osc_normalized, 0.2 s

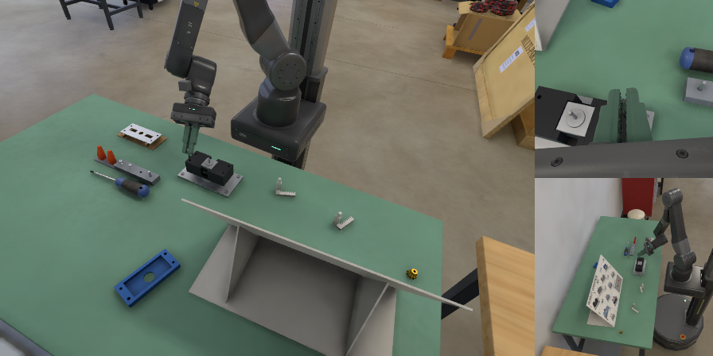R 406 -106 98, 74 28 -61, 35 -94 0, 4. Base. Camera 852 330 612, -64 -28 -71, -46 88 7

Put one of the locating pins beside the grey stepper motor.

[-0.002, 0.002, -0.024, 0.000, 0.000, 0.000, 1.00, 0.000, 0.000, 0.000]
